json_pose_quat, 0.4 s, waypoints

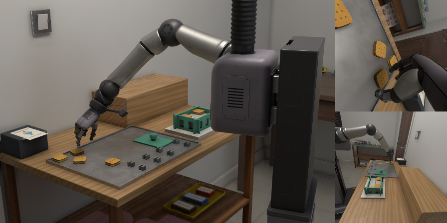R 613 -86 853, 29 -14 -95, 29 96 -6, 30, tips 13 10 104, 12 69 105, 6 36 62, -8 34 55. Base. Camera -209 1184 1421, 36 -89 -30, -93 -37 -1
{"arm": {"position": [0.613, -0.086, 0.853], "rotation": [0.155, 0.140, 0.977, -0.051], "gripper": 0.030, "thumb": [0.013, 0.010, 0.104], "index": [0.012, 0.069, 0.105], "middle": [0.006, 0.036, 0.062], "ring": [-0.008, 0.034, 0.055]}, "base": [0.000, 0.000, 0.000]}

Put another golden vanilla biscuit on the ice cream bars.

{"arm": {"position": [0.661, -0.007, 0.842], "rotation": [0.188, 0.140, 0.972, -0.028], "thumb": [0.012, 0.010, 0.104], "middle": [0.006, 0.036, 0.061]}}
